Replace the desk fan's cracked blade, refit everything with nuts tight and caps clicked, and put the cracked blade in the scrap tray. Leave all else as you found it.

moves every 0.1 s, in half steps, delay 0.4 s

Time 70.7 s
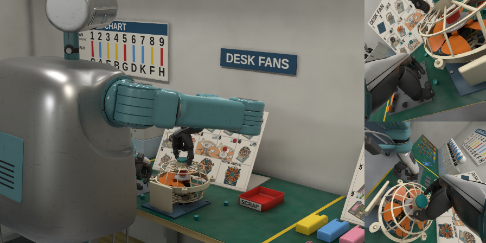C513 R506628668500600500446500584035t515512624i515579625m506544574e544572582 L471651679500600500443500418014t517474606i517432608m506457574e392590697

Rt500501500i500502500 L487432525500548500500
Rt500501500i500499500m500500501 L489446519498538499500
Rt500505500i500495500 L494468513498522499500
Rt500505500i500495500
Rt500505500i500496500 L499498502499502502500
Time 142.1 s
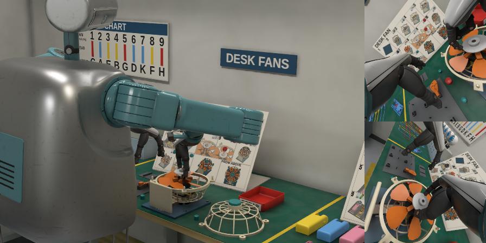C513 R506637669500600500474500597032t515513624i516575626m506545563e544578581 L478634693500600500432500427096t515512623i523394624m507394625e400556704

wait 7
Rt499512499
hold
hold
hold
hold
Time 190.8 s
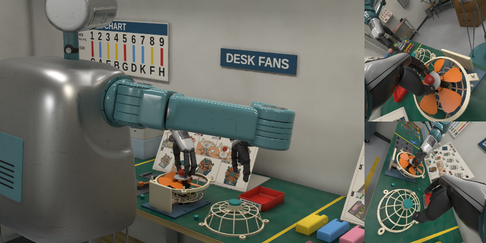C513 R548623623500600500475500597044t515506624i516587625m506544574e552566529 L507638668499600501441499580035t515478624i524428626m507428625e429574692

L498502499498440499500e489498504
L498502499498432499500e483542503
L501500503500418500500
L502498505501430498500
L503496503501464498500
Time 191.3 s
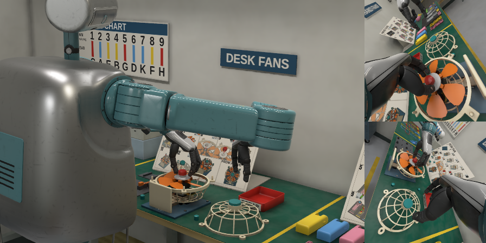C513 R548623623500600500475500597044t515506624i516587625m506544574e552566529 L507637668499600500403499524035t515478624i524428626m507428625e421562698

hold
Li500502500m500501500
Lt500495500i500507500m500505500
hold
Lt500498500i500507499m500505500
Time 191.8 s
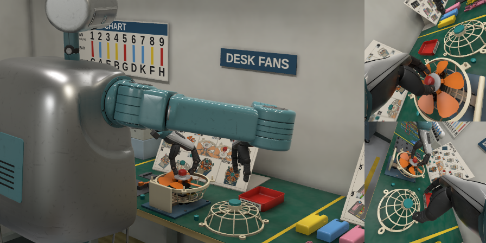C513 R548623623500600500475500597044t515506624i516587625m506544574e552566529 L507637668500600500402500480035t515478624i524428626m507428625e420570697

Lt500501500i500507500m500505500
L502500501i500506500m500505500
Li500505500m500505500
Li500502500m500505500
Lm500505500
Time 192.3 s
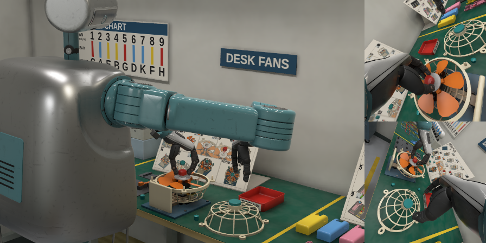C513 R548623623500600500475500597044t515506624i516587625m506544574e552566529 L507637668500600500402500480026t515477625i524437625m507434625e420570697

L501500498500520500500m500505500
L499502497500550500500t500497500i500503499m500501500
L499502497500566500500t501486497i499508497m500505497
L499500497500568500500t502476493i498513495m499509494
L499500497500566500500t503471490i496517494m499513493
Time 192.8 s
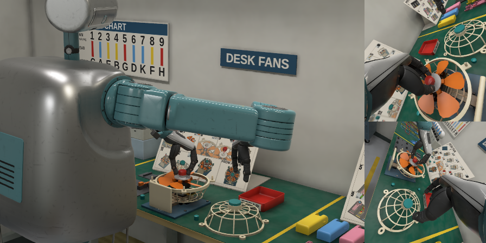C513 R548623623500600500475500597044t515506624i516587625m506544574e552566529 L507637668500600500401500485023t515478625i524440626m507441626e420570697

L501498498500564500500
L501498498500562500500i496518494
L501498498498544499500i497518493m499512495e508520493
L498498499498520499500m499511495
L498498499500506500500
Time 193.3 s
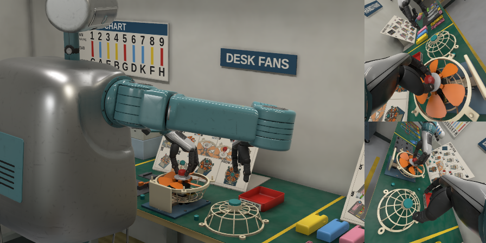C513 R548623623500600500475500597044t515506624i516587625m506544574e552566529 L507638668500600500409499542017t515474624i524440626m506443624e421566697

hold
hold
Lt501483495i498511496m499507497
Lt500497500i500502500m500501500
Lt500501500i500499500m500499500
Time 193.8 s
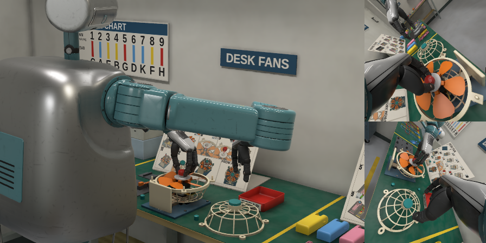C513 R548623623500600500475500597044t515506624i516587625m506544574e552566529 L507638668500600499420501559017t516474624i524440626m506443625e422569696

Lt500501500i500499500m500499500
Lt500501499i499498499m500498499
Lt500502499i499498499m500498499
Lt500506500i500490499m500489500
Lt500506500i500489499m500485500
Lt500503501i500492500m500489501
Lt500499500m500496500
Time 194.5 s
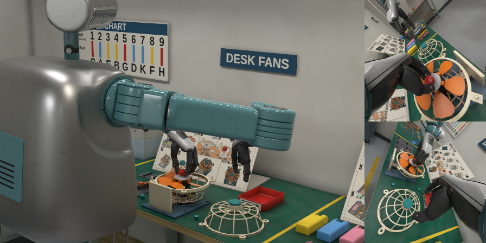C513 R548623623500600500475500597044t515506624i516587625m506544574e552566529 L507637668500600500420500559023t515477624i524437626m506440625e422569696

Lt500492500i500504500m500504500
Li500505500
Li500506500m500505500
Lt500501500i500505500m500504500
Li500505500m500504500
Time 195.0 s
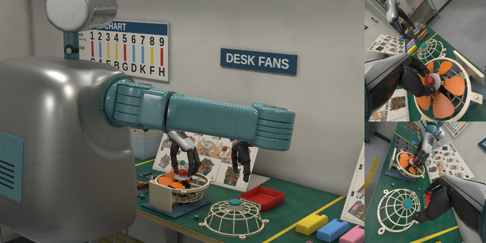C513 R548623623500600500475500597044t515506624i516587625m506544574e552566529 L507637668500600500420500559036t515480624i524428626m506428625e422569696

Li500506500m500505500
Li500505500m500504500
Li500506500m500505500
Li500501500m500505500
Lm500505500
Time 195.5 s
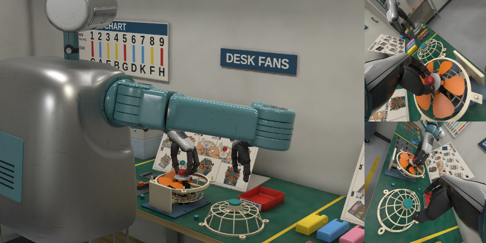C513 R548623623500600500475500597044t515506624i516587625m506544574e552566529 L507637668500600500420500559026t515477624i524437626m506435625e422569696

L499500502502512501500m500505500
L500500500502540501500t500496500i500504499m500501500
L500502500500564500500t501487497i499509497m500505497
L496502498498576499500t502478494i498513496m500509495
L496500498500578500500t502472491i497517494m499512494
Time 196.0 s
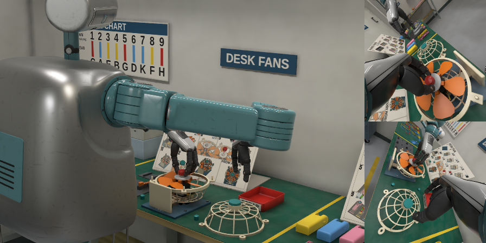C513 R548623623500600500475500597044t515506624i516587625m506544574e552566529 L507637668500600500421500562023t515478624i524438626m506441626e422569696

L496500498500578500500e571502451
L496500498502566501500t503473491i496518493m499512494
L498498499502538501500t504475492i496517494
Lt504481495i497513496m501507497
hold
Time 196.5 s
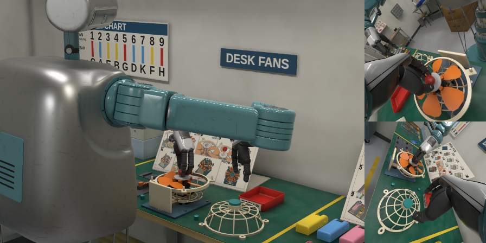C513 R548623623500600500475500597044t515506624i516587625m506544574e552566529 L507637667500600499474501597017t514473624i525440626m505444624e436575687

L499500502t504479494i498514495m500508496
Lt504476492i497515494m499510495
Lt503478494i497514495m499509496
Lt501491498i499506498m500503498
Lt500501500i500499500m501499500
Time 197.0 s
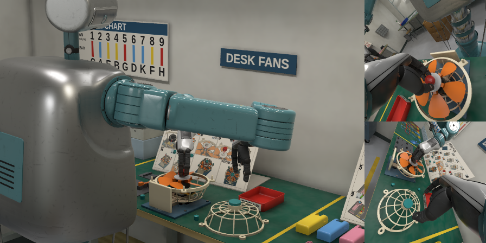C513 R548623623500600500475500597044t515506624i516587625m506544574e552566529 L507637667500600499491501600017t515474624i524440626m507443625e441575683

Lt500501500m501498500
Lt500502500i499498500m500498500
Lt500502500i500498500m500498500
Lt500504500i500495500m500496500
Lt501507500i500488499m500486500
Lt501503500i499491499m500485499
Lt501500500i499495499m500490500
L500500500500498500500t500497500m500498500
L500500500500474500500i500501500m500502501
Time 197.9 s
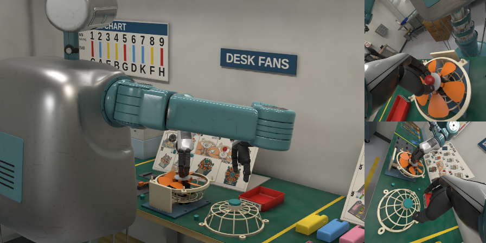C513 R548623623500600500475500597044t515506624i516587625m506544574e552566529 L507637667500600500490500600027t514478624i524434626m507438625e441575683

L502500501500442500500
L501500503500424500500e428492553
L501498503498420499500
L502498501499420497500
L502498501499422497500e453462531
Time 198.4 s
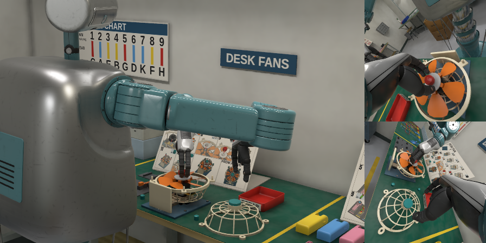C513 R548623623500600500475500597044t515506624i516587625m506544574e552566529 L507637667499600500478500598036t515479624i523427625m507427625e435575687

L500498500498446499500
L500498500498476499500
hold
L500500500t500499500i500501500m500502500
Lt500496500i500505500m500506500
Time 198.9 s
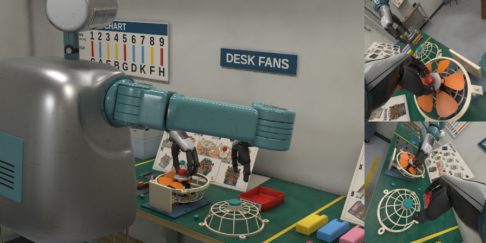C513 R548623623500600500475500597044t515506624i516587625m506544574e552566529 L507637668500600500421500561035t515478624i524428625m507428626e422568696

hold
Lt500496500i500505500m500506500
Lt500501500i500505500m500506500
Li500505500m500506500
Li500505500m500506500
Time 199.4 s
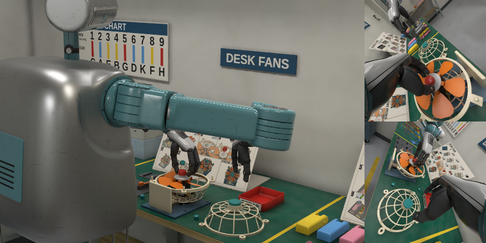C513 R548623623500600500475500597044t515506624i516587625m506544574e552566529 L507637668500600500417500557031t515477624i524431625m507431626e422568697

Li500505500m500506500
Li500505500m500506500
Lt500496500i500502500m500502499
Lt501484497i499506498m499506496
Lt502474493i498510496m499511494
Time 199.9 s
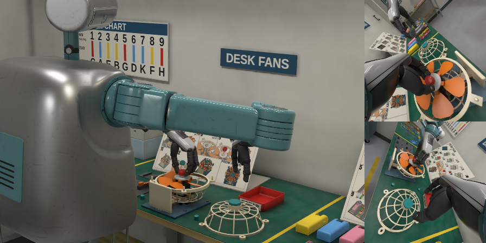C513 R548623623500600500475500597044t515506624i516587625m506544574e552566529 L507637668500600500418500557023t515477624i524438625m507440626e422568697

L500500500500502500500t503471490i498513494m499513493
L500500500502524501500m499513493
L500500500502554501500t503471490i497515494m498515493
L499500497500572500500t503472490
L499498497498578499500i497516494
L498498499500578500500
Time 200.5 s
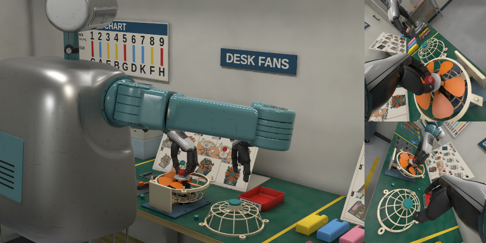C513 R548623623500600500475500597044t515506624i516587625m506544574e552566529 L507637668500600500419500558017t515474624i524440625m507442625e423569696

L498500499500576500500
L496498498502552501500t500472490i497517494m502512494
L498498499502524501500
Le509490495
hold
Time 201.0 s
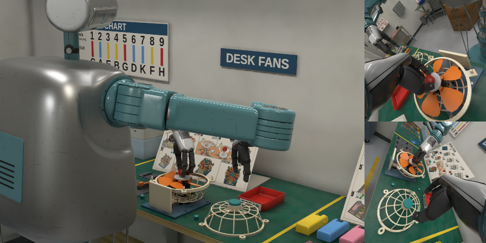C513 R548623623500600500475500597044t515506624i516587625m506544574e552566529 L507637667500600499464501593016t517473624i524439625m504445625e433575689

hold
hold
Lt499482495i498510497m499507497
Lt500497500i500502500m500501500
Lt500501500i500499500m500499500
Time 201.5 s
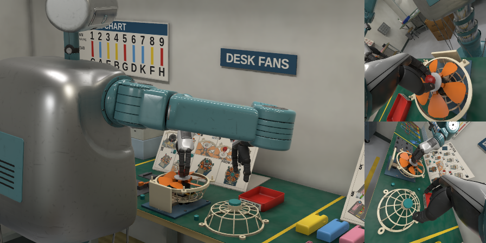C513 R548623623500600500475500597044t515506624i516587625m506544574e552566529 L507637667500600499487501599017t517474624i524440625m507444625e440575684

Lt500501500i500499500m500499500
Lt500501499i500498499m500498499
Lt500502499i500497499m500498499
Lt499505499i500492499m500490499
Lt499506500i499491500m500484499
Lt499503500m499485499
Lt499498500m499494500
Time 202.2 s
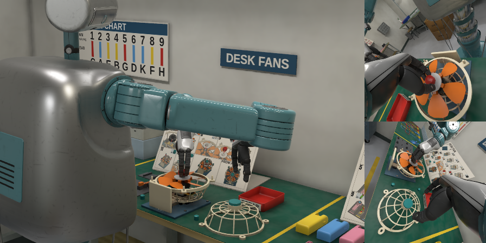C513 R548623623500600500475500597044t515506624i516587625m506544574e552566529 L507637667500600500487500599023t517477624i524437625m507441625e440574684

L500500500500488500500t499497500m499501500
L502500501500458500500m500503501
L501502503500432500500
L499500502500420500500e431486550
L500500500500418500500
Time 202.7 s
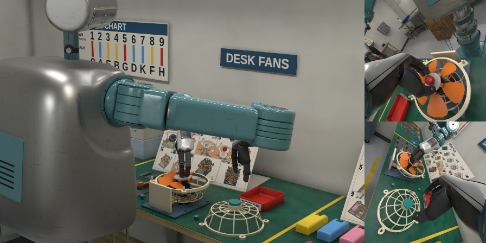C513 R548623623500600500475500597044t515506624i516587625m506544574e552566529 L507637667500600500484500599037t516480624i523428625m506426625e439574685

L502498501501420498500
L502498501499432497500
L500498500496462498500e484474510
hold
hold
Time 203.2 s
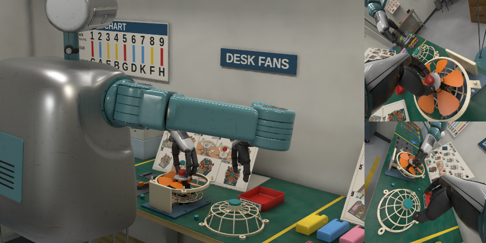C513 R548623623500600500475500597044t515506624i516587625m506544574e552566529 L507637668499600501426499567036t515479624i523428625m507428625e424570696

L500502500500500500500t500497500i500504500m500505500
Lt500496500
Li500504500m500505500
Lt500501500i500504500m500505500
Li500504500m500505500
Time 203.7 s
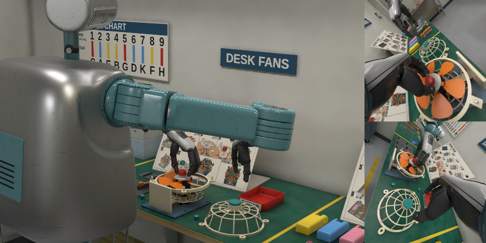C513 R548623623500600500475500597044t515506624i516587625m506544574e552566529 L507637668500600500416500554035t515478624i523428625m507429625e422567697

Li500504500m500505500
Li500504500m500505500
Li500504500m500505500
Li500504500m500506500
Li500504500m500506499
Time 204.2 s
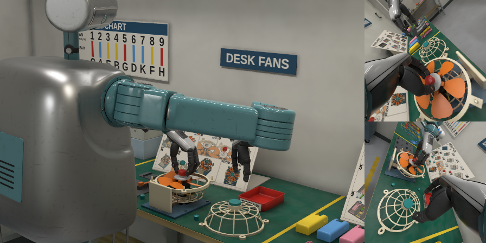C513 R548623623500600500475500597044t515506624i516587625m506544574e552566529 L507637668500600500416500554026t515478624i523435625m507437625e422567697

Lt500497500i500501500m500502499
Lt501487498i499504498m499505497
Lt502477494i499509496m499509494
Lt502472491i498513495m499514493
L500498500500510500500t502479494i498510497m499511495
L500498500502540501500t501483496i498509497m499509496
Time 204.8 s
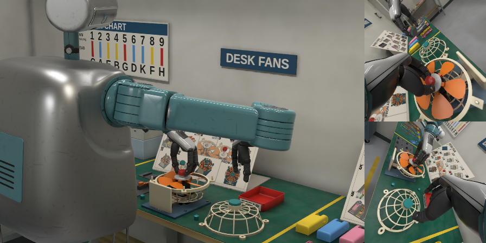C513 R548623623500600500475500597044t515506624i516587625m506544574e552566529 L507637668500600500416500554021t515477624i524439625m507442626e422567697

L499500497502566501500
L499500497500576500500t500483495
L497498497500578500500
L496498498500578500500e566508455
L496498498500566500500t497481494i499512496
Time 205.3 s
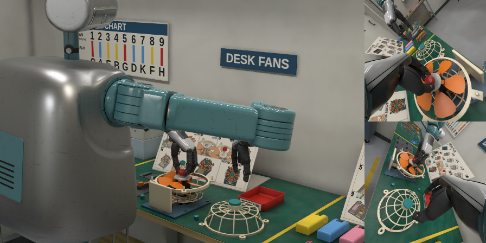C513 R548623623500600500475500597044t515506624i516587625m506544574e552566529 L507637668500600500432500573018t517474624i523439625m506444625e425572695

L496498498500538500500t496478493i498514495m500509495
Lt496475491i498515494m500510494
Lt495475491m499510495
hold
L496498500502502501500t495479493i499513496m499508496
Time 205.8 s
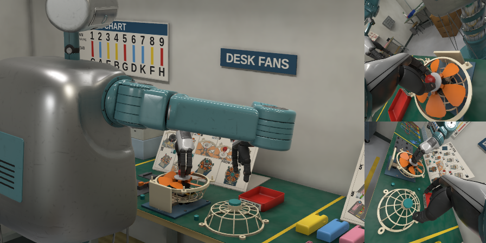C513 R549624623500600500475500597044t515506624i516587625m506544574e552566529 L507637667500600499482501598017t519474624i523438625m506445624e438575685

Lt498491498i500505499m500503499
Lt501500500i499500500m501499500
Lt500501500i499499500m501499500
Lt500501500i499499500m501498500
Lt500502500i500498500m501498500
Lt499504499i500496499m501495499
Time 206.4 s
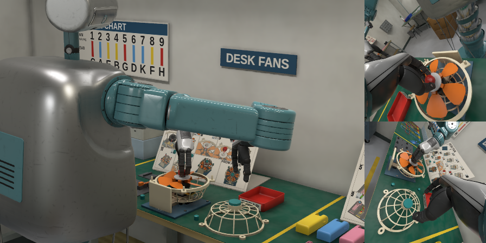C513 R548623623500600500475500597044t515506624i516587625m506544574e552566529 L507637667500600499483501599018t519474624i524438626m506445625e438575685

Lt497506500i501493500m500485499
Lt496504500m500484499
Lt497500500i501496500
L502502501500498500500t498497500i500498500m500498501
L502502501502474501500i500499500
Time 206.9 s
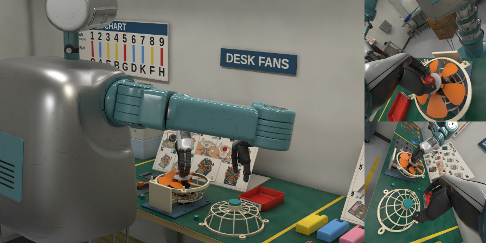C513 R548623623500600500475500597044t515506624i516587625m506544574e552566529 L507637667500600499484501599027t519479624i523434625m507439625e438575685

L502502501502442501500e446492542
L501500503500424500500
L501498503498420499500
L501498503498420499500
L500498500501422498500e463454527
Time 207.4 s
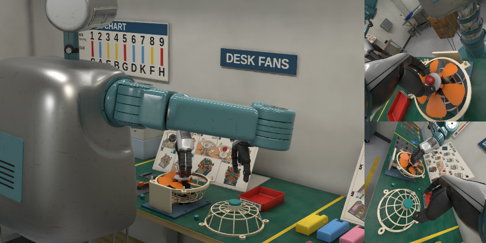C513 R548624623500600500475500597044t515506624i516587625m506544574e552566529 L507638667500600500471499596036t516479624i524429625m507427625e433574689

L500498500499446497500
L500498500498476499500
hold
Li500501500m500501500
Lt500496500i500505500m500505500
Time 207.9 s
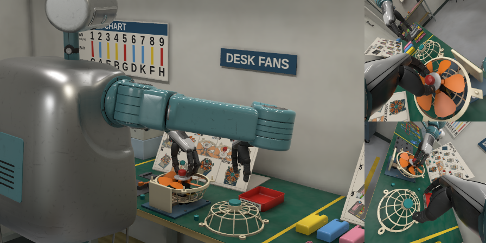C513 R548623623500600500475500597044t515506624i516587625m506544574e552566529 L507637668500600501417499555035t516479624i524429625m507428625e422566697

hold
Li500505500m500505500
Lt499501500i500505500m500505500
Li500505500m500505500
Li500505500m500505500
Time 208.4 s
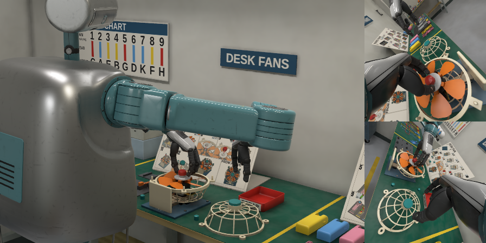C513 R548623623500600500475500597044t515506624i516587625m506544574e552566529 L507637668500600500414500551030t516476624i524432625m507431625e422566697

Lt500501500i500505500m500505500
Li500500499m500505500
L500502500500522500500i500499499m500505500
L498502499500552500500m500506500
L498502499500572500500t501493499i499505499m499503498
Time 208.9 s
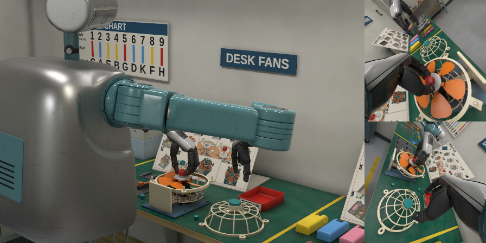C513 R548623623500600500475500597044t515506624i516587625m506544574e552566529 L507637668500600500414500551024t515478624i524438626m507439625e422566697

L497500497500576500500t501482496i499510498m499507496e549528469
L495500496500578500500t502473492i498515496m499510493
L495500496500578500500t502473491i498515495m499511494
L495498496499556502500i497517494m499511494
L495498496499526502500m500510495
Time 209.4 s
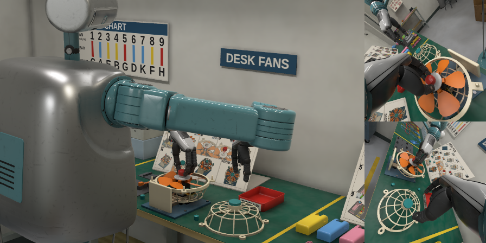C513 R548623623500600500475500597044t515506624i516587625m506544574e552566529 L508637668500600500444500583019t516475624i524438625m506443625e428573693

Lt498475491i497518493m501508496
Lt497475491
hold
Lt497483495i498512496m499505497
Lt499496499i500503499m500501499
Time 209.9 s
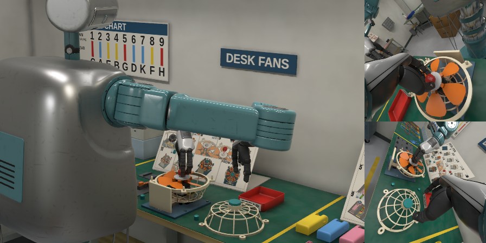C513 R548624623500600500475500597044t515506624i516587625m506544574e552566529 L508637667501600499479501598015t519472624i524438626m506446624e437575685

Lt500501500i500499500m500499500
Lt500501500i500498500m500498500
Lt500501500i500498500m500498500
Lt500501500i500497500m500498500
Lt499505500i500493500m500490500
L497500501502500501500t497507500i500493500m500483500
Lt497506500m500484500
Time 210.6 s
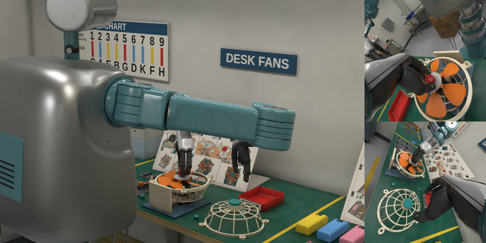C513 R548623623500600500475500597044t515506624i516587625m506544574e552566529 L507637667500600499480501598021t519476624i524435626m506443624e437575685

Lt497501500m500493501
L502500501500490500500t498497500
L502502501500462500500e465492528
L501502503502434501500m500501500
L501500503500420500500
